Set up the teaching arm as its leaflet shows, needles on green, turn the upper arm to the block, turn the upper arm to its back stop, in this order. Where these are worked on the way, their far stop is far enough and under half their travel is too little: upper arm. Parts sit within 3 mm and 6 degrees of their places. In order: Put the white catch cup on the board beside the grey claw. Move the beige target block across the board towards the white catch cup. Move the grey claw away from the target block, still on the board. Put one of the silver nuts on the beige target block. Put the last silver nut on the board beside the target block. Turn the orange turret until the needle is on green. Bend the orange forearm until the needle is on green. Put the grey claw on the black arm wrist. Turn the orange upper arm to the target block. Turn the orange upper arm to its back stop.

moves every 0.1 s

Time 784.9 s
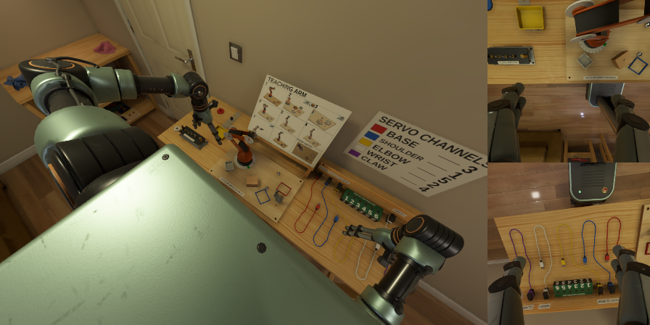C559 R608664266500600500425500566126t500425646i512574647m488574647e558628208 L459648377500600500575500434126t500575645i512426647m488426647e402558331

R500499498 L499498498t500499500i500501500m500501500
L498503498500498499500t500491500i500509500m500509500
L497509498499494497500t500488500i500512500m500512500
R500500499 L495517498499490494500t500489500i500511500m500511500
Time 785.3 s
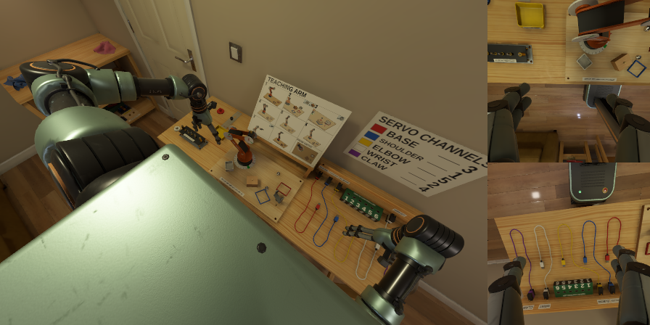C559 R608664266500600500425500566126t500425646i512574647m488574647e558628208 L459650377502600499578498437116t500567646i512434647m488434647e402559331

L492524497498487492500t500492500i500511500m500511500
L491528497498485491500t500493500i500511500m500511500
L491528496498484490500t500494500i500511500m500511500
L491526495499484490500t500494500i500511500m500511500
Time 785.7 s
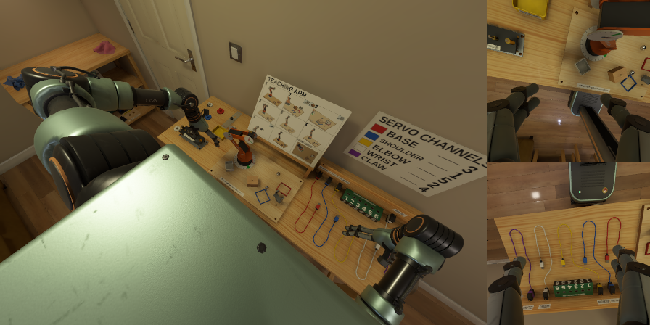C559 R608664266500600500425500566126t500425646i512574647m488574647e558628208 L456661376515599498588486455094t500558646i512447647m488447647e400561329

L490525494499483490500t500494500i500504500m500504500
L491522493499483490500t500493500i500504500m500504500
L492520493499484490500t500492500i500503500m500503500
L493518493500484490500t500499500i500504500m500504500
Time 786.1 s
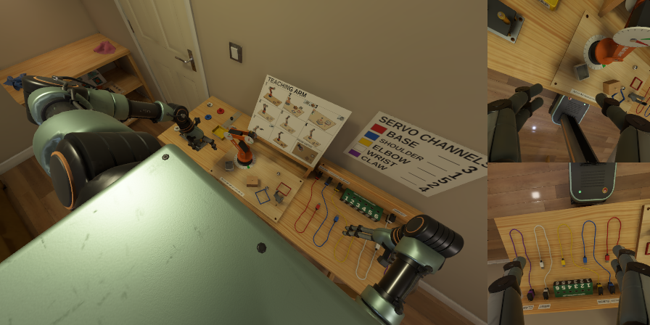C559 R609664266500600500425500566126t500425646i512574647m488574647e559628208 L453671374529596502593472477080t500550646i512453647m488453647e398564325

L492517493501483490500t500490500i500512499m500512499
L493514493501484490500t500498500i500501500m500501500
L494512493501484490500t500493500i500504500m500504500
L495510494502484491500t500502499i500495500m500495500
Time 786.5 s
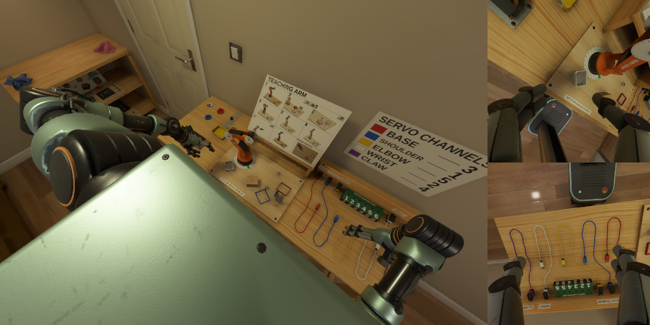C559 R609664266500600500425500566126t500425646i512574647m488574647e559628208 L450678372542590511591458500069t500545646i512459647m488459647e395567320

L496508494503483491500
L497505495503483491500
L496504496503483492500t500501500
L496503497503483493500
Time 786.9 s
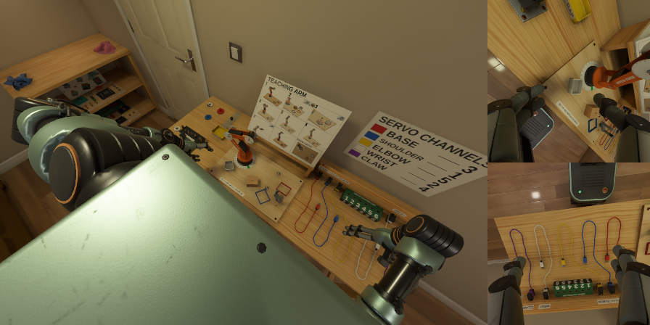C559 R609664266500600500425500566126t500425646i512574647m488574647e559628208 L448682371548583528581445522074t500546645i512456646m488456646e393570315

L498502497503483494500
L498501497502482494500
L499500498501482495500
L499500499501483496500
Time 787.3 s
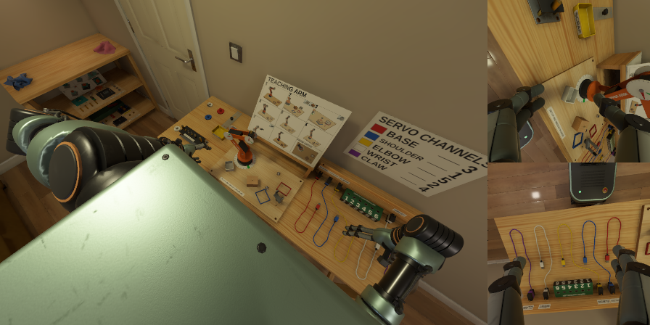C559 R609664266500600500425500566126t500425646i512574647m488574647e559628209 L447682372545578543568439540074t500546645i512455646m488455646e391572311

L500501498500483497500e498510488
L501502498498482498500
L502503498496481498500
L502506497494480499500
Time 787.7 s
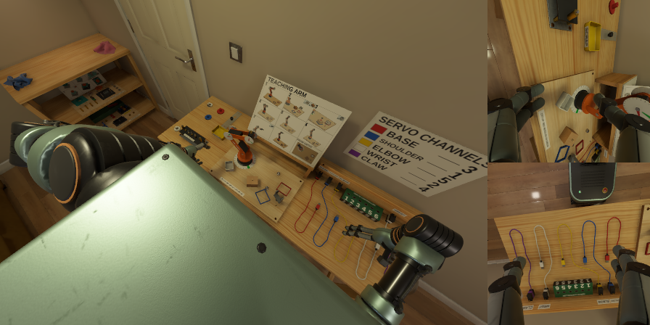C559 R609664266500600500425500566126t500425646i512574647m488574647e559628209 L447684372536579550553439558074t500546645i512455646m488455646e390576306

L503505498493481499500
L503505499492483499500
L504507499490484499500
L504508500489485499500
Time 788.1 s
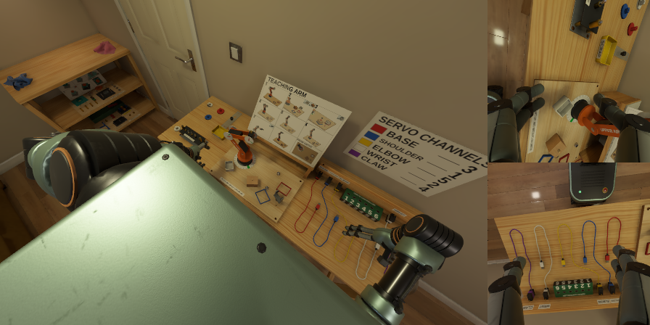C559 R609664266500600500425500566126t500425646i512574647m488574647e559628209 L449687372525585547536447577074t500546645i512455646m488455646e392583303

L503508500488485499500
L502508501487485499500
L502508502487486499500
L501509502487486498500
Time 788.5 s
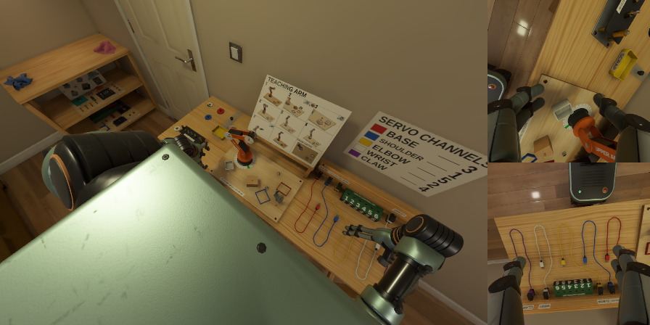C559 R609664266500600500425500566126t500425646i512574647m488574647e559628209 L449692372518592535517462591074t500546645i512455646m488455646e396591302

L499509501487487498500
L498508501487486499500
L498507501487486499500
L497508501487486499500
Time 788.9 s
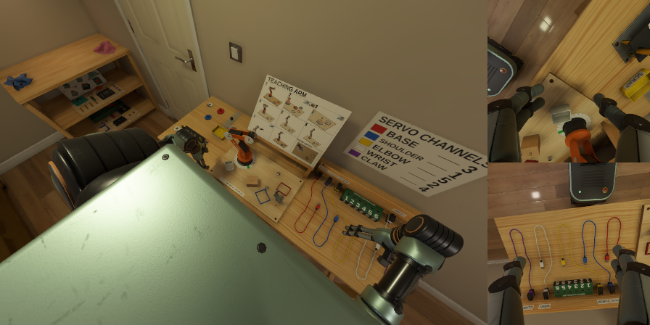C559 R609664266500600500425500566126t500425646i512574647m488574647e559628209 L448696373514597520496481598074t500546645i512455646m488455646e402597304

L495507500487487499500
L496506499488488499500
L496504499490490500500
L497503498493492500500
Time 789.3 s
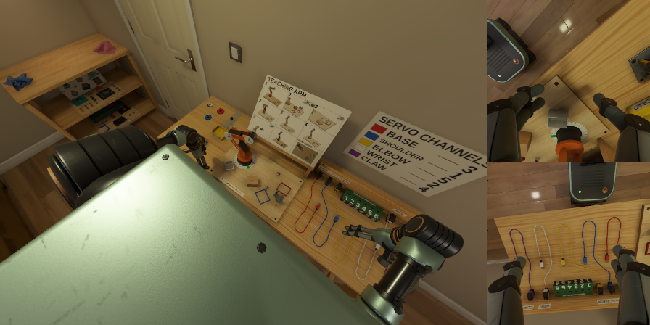C559 R609664266500600500425500566126t500425646i512574647m488574647e559628208 L447699373513599506480497598074t500546645i512455646m488455646e407601307

L498501498495495500500
L499500498497497500500
hold
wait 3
L499498498
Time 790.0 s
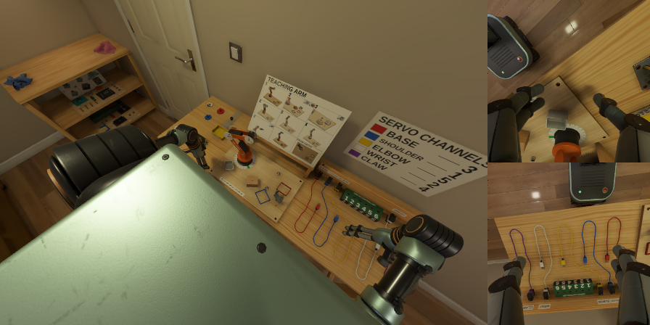C559 R609664266500600500425500566126t500425646i512574647m488574647e559628208 L446699372514599502476501597074t500546645i512455646m488455646e409602308

hold
L500498498
L500498498
hold
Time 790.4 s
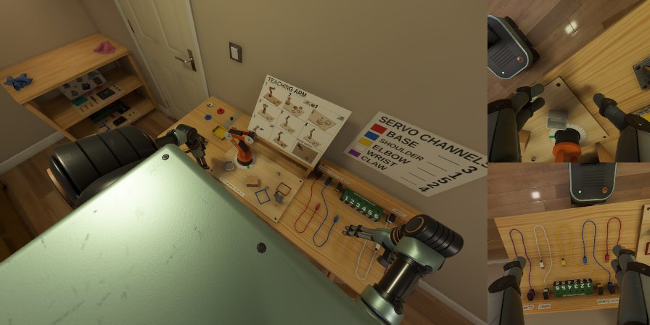C559 R609664266500600500425500566126t500425646i512574647m488574647e559628208 L446699372513599503476501597074t500546645i512455646m488455646e408602308

hold
B501497497
B504487485
B508474469
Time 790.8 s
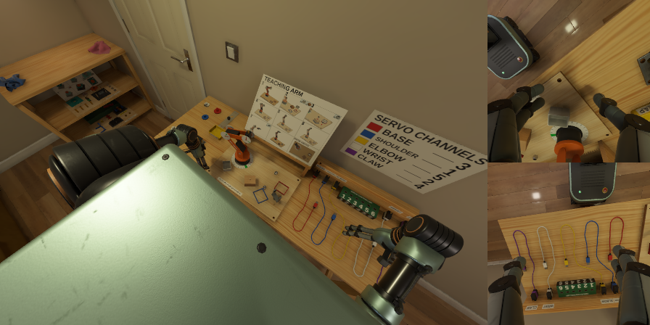C559 R610663266501600499425501566126t500425646i512574647m488574647e560628209 L448700371514599502476501597074t500546645i512455646m488455646e409602306

B510466460
B509469464
B505483480
hold
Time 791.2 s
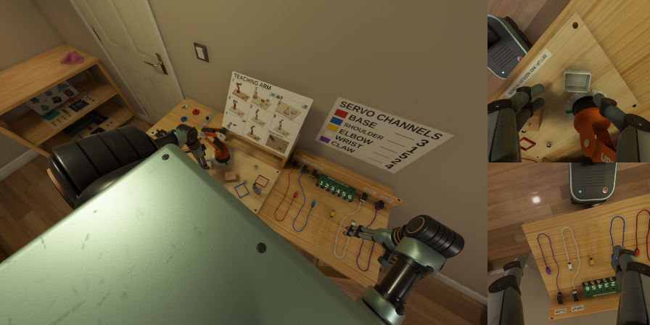C558 R607665266499600500425499566126t500425646i512574647m488574647e554628210 L444698373512599503476500597074t500546645i512455646m488455646e403602309

hold
hold
hold
hold
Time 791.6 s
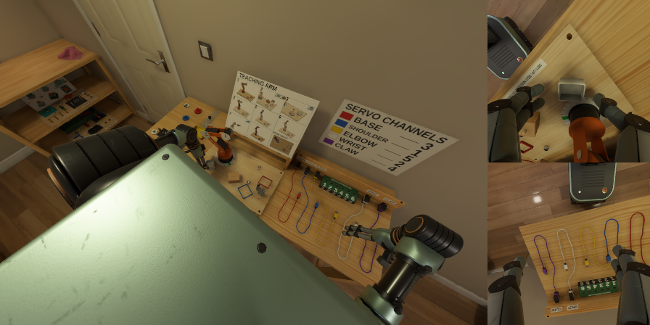C559 R610663266501600500425501566126t500425646i512574647m488574647e561628207 L447700372514599502476501597074t500546645i512455646m488455646e411602307

hold
hold
hold
hold
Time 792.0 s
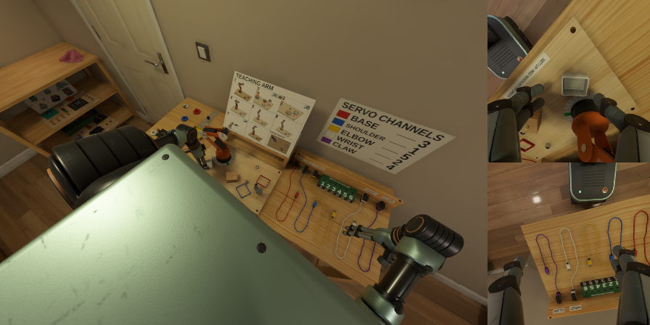C559 R608664266500600500425500566126t500425646i512574647m488574647e557628209 L446699372513599503476501597074t500546645i512455646m488455646e407602308

hold
L500505502
L503510504
L504516505501500500500
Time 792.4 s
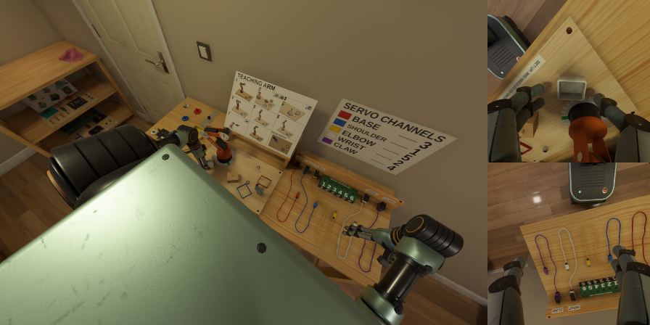C559 R609664266500600500425500566126t500425646i512574647m488574647e559628208 L447702374514599502476501597074t500546645i512455646m488455646e411604308

L503520505
L502521504
L502519502
L501513500
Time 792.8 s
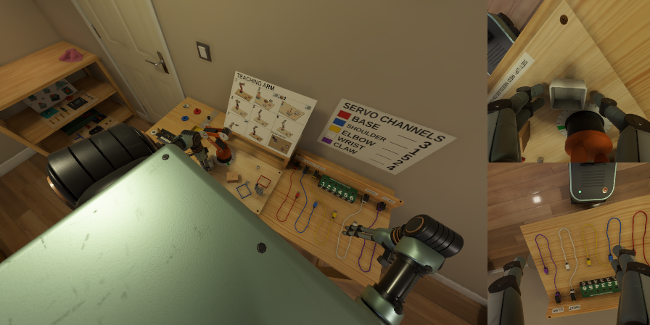C559 R609664266500600500425500566126t500425646i512574647m488574647e558628208 L447711375514599503476501597074t500546645i512455646m488455646e420610309

L501507499
L502503498
L501501498
L500500499
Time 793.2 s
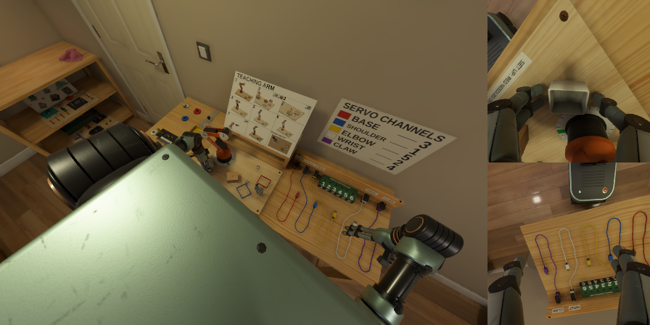C559 R608664266500600500425500566126t500425646i512574647m488574647e558628208 L448713375514599503476500597074t500546645i512455646m488455646e422612309

hold
hold
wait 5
Lt500492500i500509500m500509500
Lt500488500i500512500m500512500
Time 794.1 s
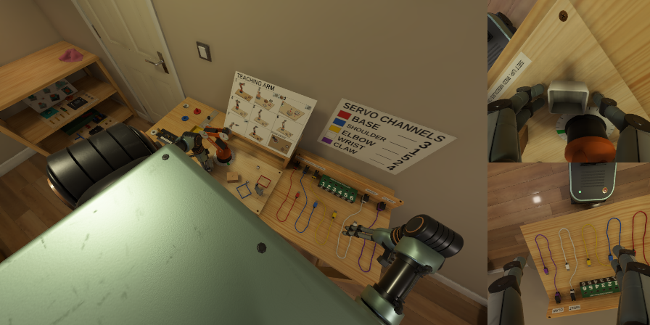C559 R608664266500600500425500566126t500425646i512574647m488574647e558628208 L448713375514599503476500597071t500545646i512457646m488457646e422612309

Lt500488500i500512500m500512500
Lt500489500i500511500m500511500
Lt500497500i500502500m500502500
Lt500491498i500506499m500506499
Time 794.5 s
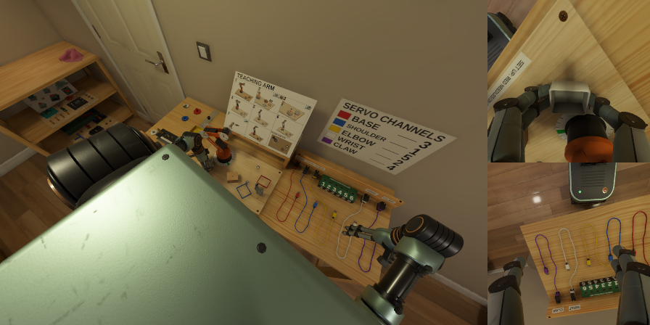C559 R608664266500600500425500566126t500425646i512574647m488574647e558628208 L448713375514599503476500597053t500536646i512466647m488466647e422612309

L501499498t500485496i500510498m500510498
Lt500485496m500511497
Lt500484496i500514497m500514497
hold
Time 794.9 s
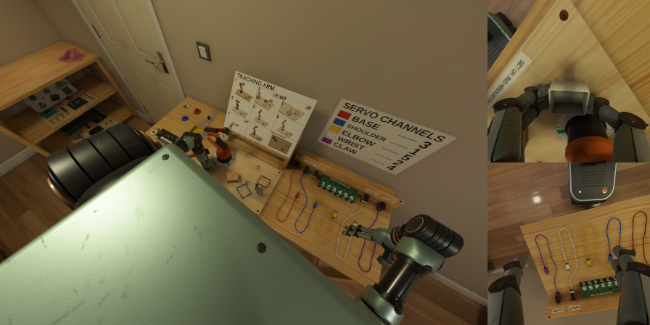C559 R608664266500600500425500566126t500425646i512574647m488574647e558628208 L448713375514599503476500597051t500534645i512466647m488466646e422612309

hold
L500493499
L501485499500498500500
L506475497500494499500
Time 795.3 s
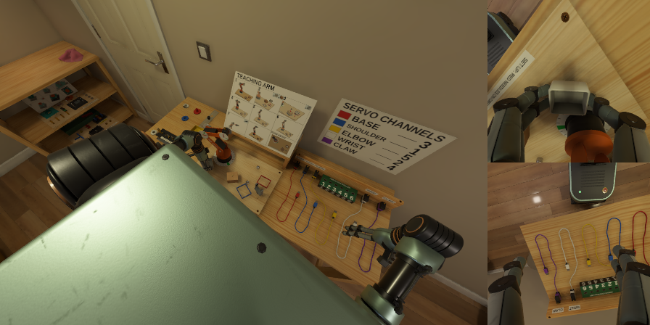C559 R608664266500600500425500566126t500425646i512574647m488574647e558628208 L448709375514599503474500597051t500534645i512467647m488467646e420611308

L514468494500490498500
L524468489500486498500
L534472486500484497500
L543480483500483497500
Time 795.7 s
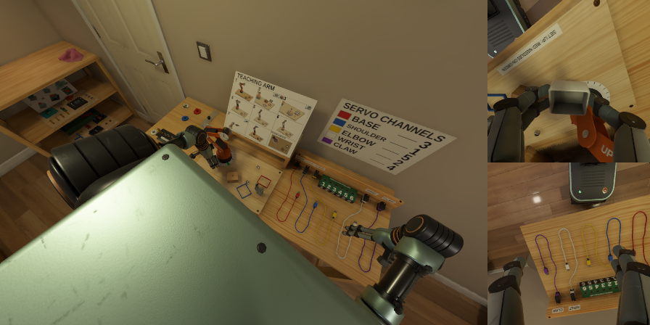C559 R609664266500600500425500566126t500425646i512574647m488574647e559628208 L458698372516599507458501591051t500534645i512467647m488467646e412607306

L548488482500482497500
L549495482500482497500
L548499483500483496500
L549502482500483496500
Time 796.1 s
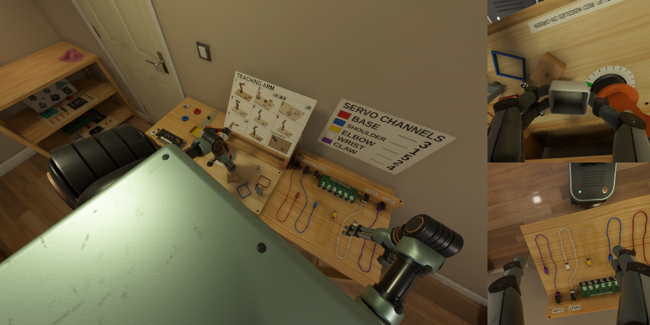C559 R608664266500600500425500566126t500425646i512574647m488574647e558628208 L481696364518598511434504575051t500534645i512467647m488467646e420615299

L547504482500483496500
L548506482500483496500
L548508482499484496500
L548509482499487497500
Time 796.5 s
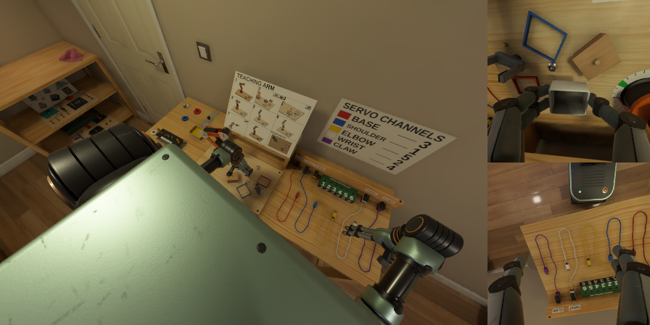C559 R608664266500600500425500566126t500425646i512574647m488574647e558628209 L501699358520597515418508557051t500534645i512467647m488467646e437625290

L547511483500491498500
L544513484501495499500
R500499499 L542514485
L535513487
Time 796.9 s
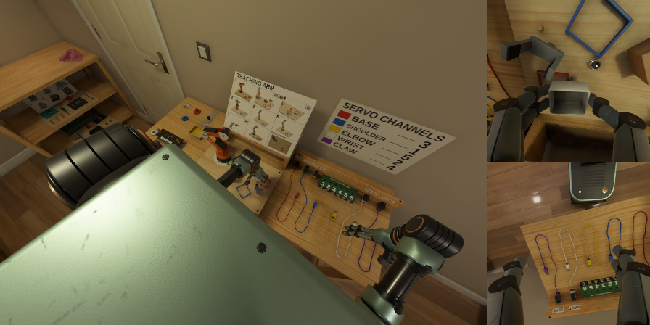C559 R608664266500600500425500566126t500425646i512574647m488574647e558628209 L520705352520596517415509551051t500534645i512467647m488467646e456629283

L527511491
L516509494
L508506496
L502502498
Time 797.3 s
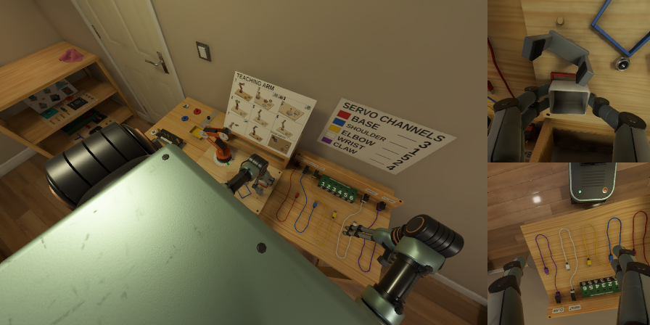C559 R608664266500600500425500566126t500425646i512574647m488574647e558628208 L526709349520596517415509551051t500534645i512467647m488467646e464629282

L500500499
hold
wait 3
L499499500
L498500500
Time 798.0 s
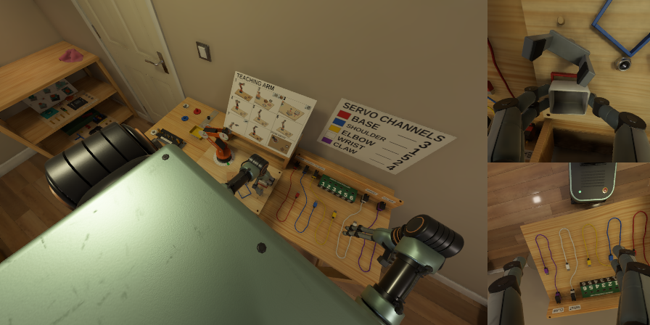C559 R608664266500600500425500566126t500425646i512574647m488574647e558628209 L526709350520596517415509551051t500534645i512467647m488467646e464629282

hold
hold
hold
L500500499499500500500
L501501499498501500500
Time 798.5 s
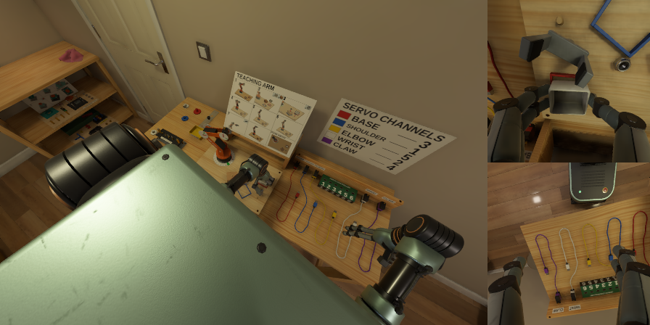C559 R608664266500600500425500566126t500425646i512574647m488574647e558628209 L526709350520597516415509551051t500534645i512467647m488467646e464629283

L502502499
L501504499
L500503499
L498501499
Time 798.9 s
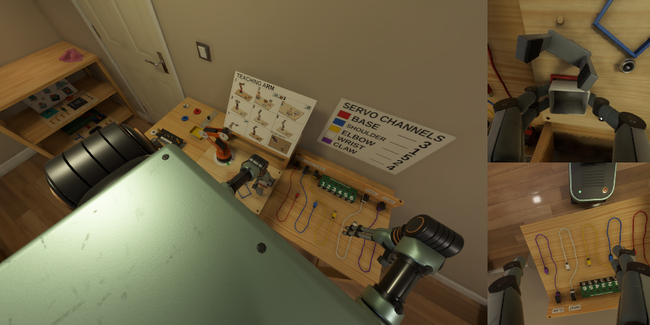C559 R608664266500600500425500566126t500425646i512574647m488574647e558628208 L526711350520597515415510552051t500534645i512467647m488467646e465629283

L497500499
L496500499
L498500499499500503500
L499501500498500506500
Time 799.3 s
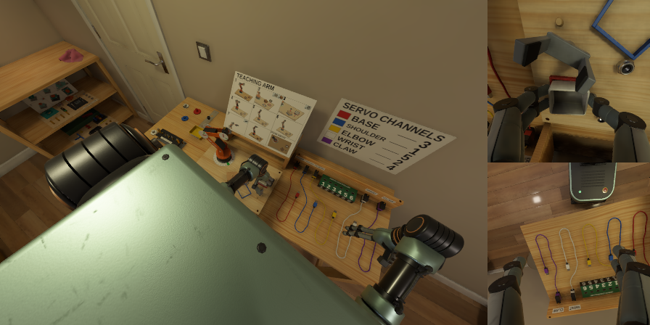C559 R608664266500600500425500566126t500425646i512574647m488574647e558628209 L526711349519597515415509552051t500534645i512466647m488466646e465629284

L500503500497500508500
L501504500497500509500
L501504500498500507500
L500503500499500504500
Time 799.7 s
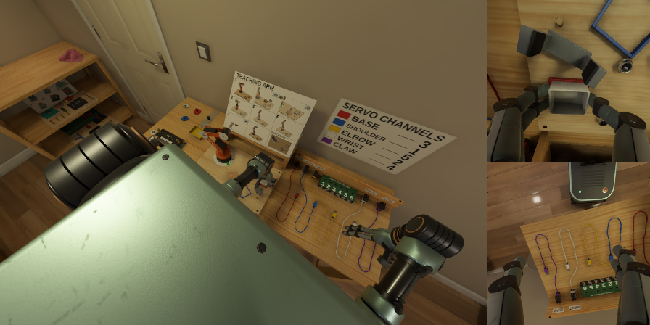C559 R608664266500600500425500566126t500425646i512574647m488574647e558628208 L526713350509599511414502552051t500534645i512466647m488466646e471627287

L500502500
hold
hold
hold
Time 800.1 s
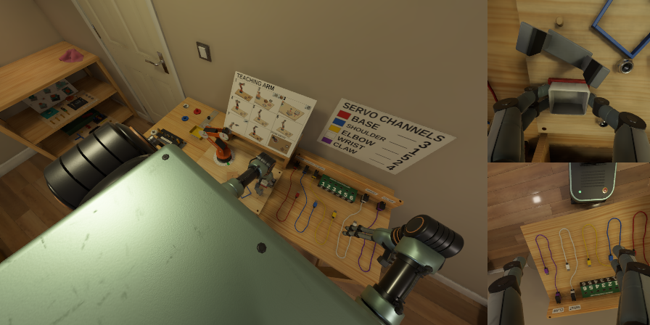C559 R608664266500600500425500566126t500425646i512574647m488574647e558628209 L527713350507599511414501552051t500534645i512466646m488466646e473627289

hold
L499499500t500492499i500507499m500507499
L499498500t500499500i500500501m500500501
L499498500t500501500i500498500m500498500
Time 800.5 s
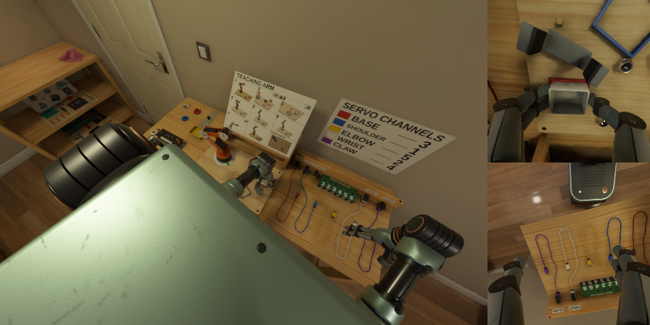C559 R608664266500600500425500566126t500425646i512574647m488574647e558628209 L527713350507599510414501552053t500535645i512465647m488465647e473627288

L499496499t500503500i500497500m500497500
L499492499t500504500i500497500m500497500
L498487499t500508500i500493500m500493500
L495479500499497500500t500511500i500490500m500490500
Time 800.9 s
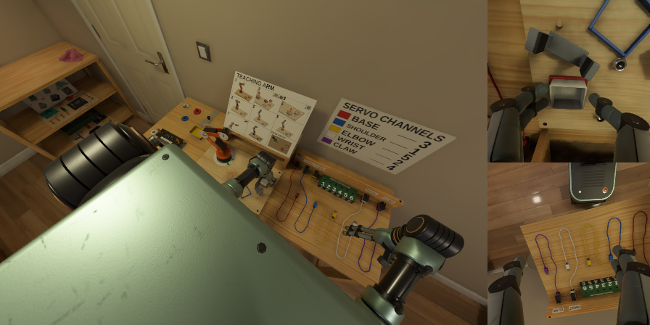C559 R608664266500600500425500566126t500425646i512574647m488574647e558628208 L526709350507599510414501551064t500541645i512460647m488460647e472628287

L488471501498493500500
L479466503497488500500
L470465503497485500500
L462469504497484501500
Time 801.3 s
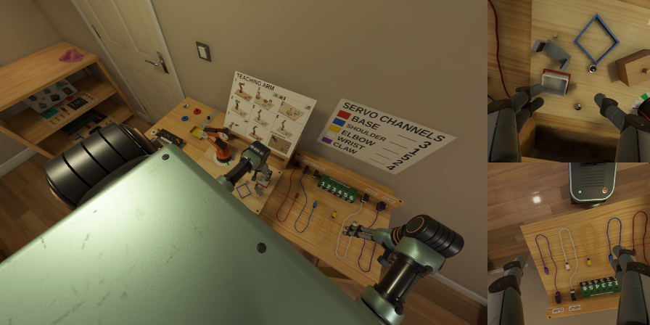C559 R608664266500600500425500566126t500425646i512574647m488574647e558628208 L516695351506600508406503535077t500548645i512454647m488454647e463629286

L457475505496483501500
L455485506496483501500
L453494506496483501500
L455505505497484502500
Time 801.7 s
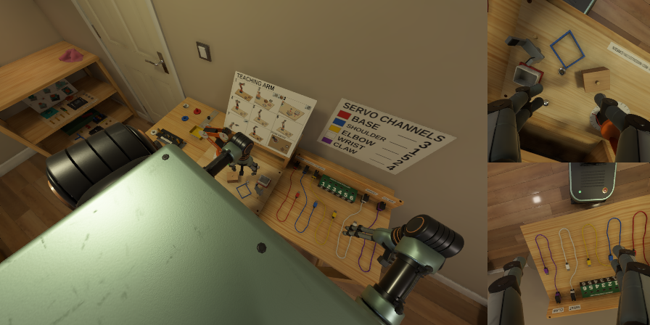C559 R609664266500600500425500566126t500425646i512574647m488574647e558628208 L497690353503600504401502510077t500548645i512453647m488453647e446627291

L458513504497485502500
L468517503498487501500
L476516502498489501500
L486513501499493501500
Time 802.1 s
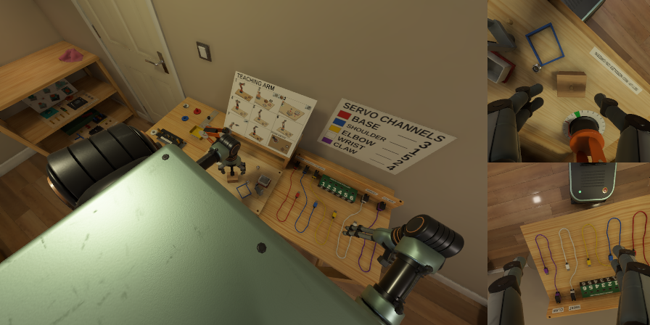C559 R609664266500600500425500566126t500425646i512574647m488574647e559628208 L485697354500600500400500492077t500548645i512453647m488453647e435623294

L494508500
L498503499500499500500
L499500499500499500500
hold
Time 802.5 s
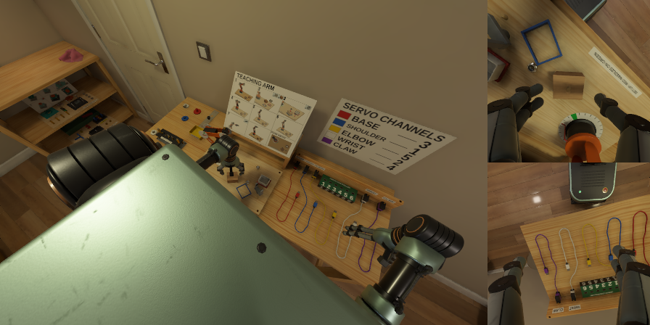C559 R609664266500600500425500566126t500425646i512574647m488574647e558628209 L484699355500600500400500490077t500548645i512453647m488453647e435623294

hold
L500506499
L501513499
L501520499
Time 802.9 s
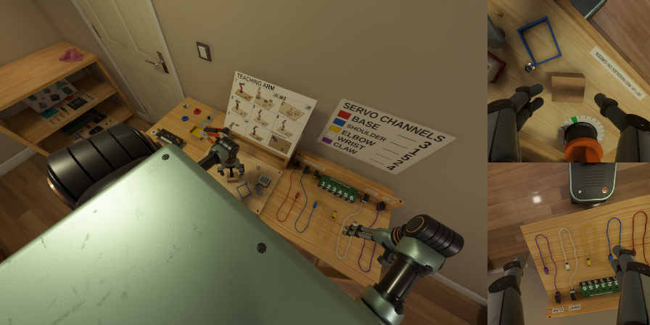C559 R609664266500600500425500566126t500425646i512574647m488574647e559628209 L484703355500600500400500490077t500548645i512453647m488453647e436624294

L501522499500500500500
L500519499
L500512499
L499507499
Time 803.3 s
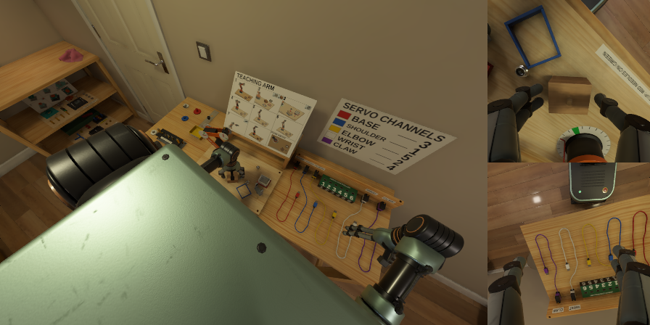C559 R609664266500600500425500566126t500425646i512574647m488574647e558628208 L484711355500600500400500490077t500548645i512453647m488453647e440625294

L499503499
hold
hold
Lt500491500i500508500m500508500
Lt500487500i500511500m500512500
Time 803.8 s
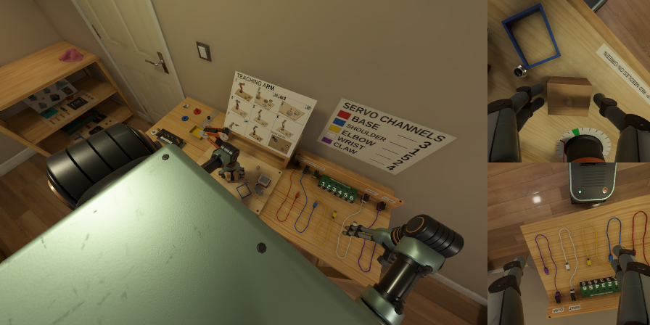C559 R609664266500600500425500566126t500425646i512574647m488574647e558628208 L484711355500600500400500490070t500544645i512457647m488457647e441625294

Lt500488500i500511500m500512500
Lt500490500i500511500m500511500
Lt500496499i500503499m500503499
Lt500488497i500508498m500508498
L499500499t500480495i500513497m500513497
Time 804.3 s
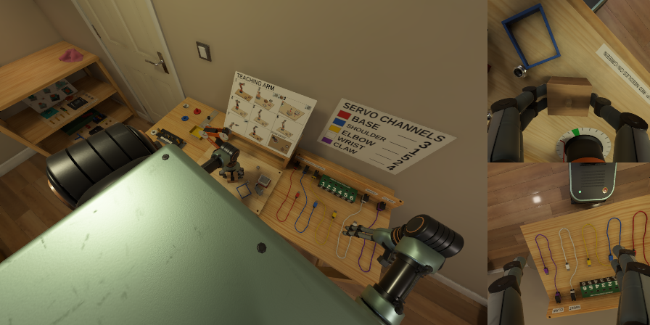C559 R609664266500600500425500566126t500425646i512574647m488574647e558628208 L484711355500600500400500490056t500536645i512464646m488464646e441625294

Lm500514498
L500499499t500479495i500516497m500517497
Li500517497
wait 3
L500494499500501500500
L500489498500502500500
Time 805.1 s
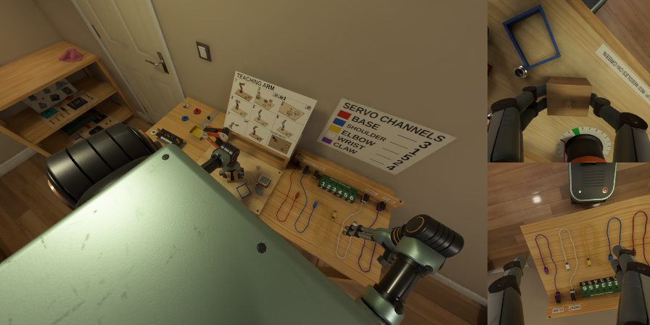C559 R609664266500600500425500566126t500425646i512574647m488574647e558628208 L484710355500600500400500491054t500536645i512464646m488464646e440625294

L501484498500506501500
L502482496500511501500
L504482494500515502500
L506484492500517502500
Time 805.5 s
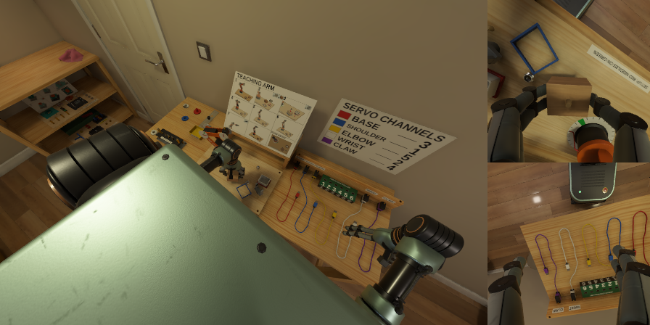C559 R609664266500600500425500566126t500425646i512574647m488574647e559628208 L485703353498600500400498508054t500536645i512464646m488464646e439625292

L509487490500518502500
L510489488500519502500
L511491486500519502500
L511493486500518502500
